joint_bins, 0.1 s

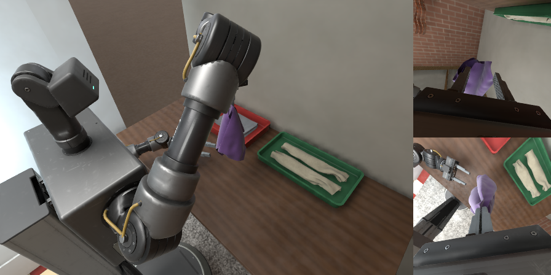R joints 138 -1 -124 82 -63 52 -70, 531 -53 1296, 0 0 -100, 87 -49 0, 2. L joints 11 19 -18 93 -47 22 19, 499 48 1000, 33 -92 18, 94 34 3, 52. Torso joints 836. Base. Camera 53 -508 1755, 45 58 -68, 73 -67 -9

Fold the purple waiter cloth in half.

128 128 128 128 128 128 128 1 117 121 130 134 138 124 121 120 128 128 128 128
